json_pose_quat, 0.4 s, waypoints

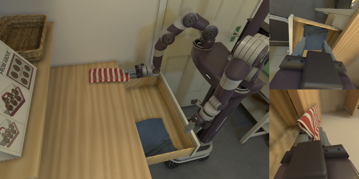R 544 -291 862, 97 -13 -19, 19 -3 98, 36. L 329 301 942, 31 3 -95, 95 9 31, 59. Base. Camera 804 700 1755, -22 -66 -72, -97 25 7
{"right": {"position": [0.544, -0.291, 0.862], "rotation": [0.477, 0.583, 0.507, 0.418], "gripper": 0.036}, "left": {"position": [0.329, 0.301, 0.942], "rotation": [0.105, 0.665, 0.730, 0.116], "gripper": 0.059}, "base": [0.000, 0.000, 0.000]}

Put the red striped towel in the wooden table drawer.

{"right": {"position": [0.541, -0.291, 0.862], "gripper": 0.030}, "left": {"rotation": [0.106, 0.665, 0.730, 0.115]}}
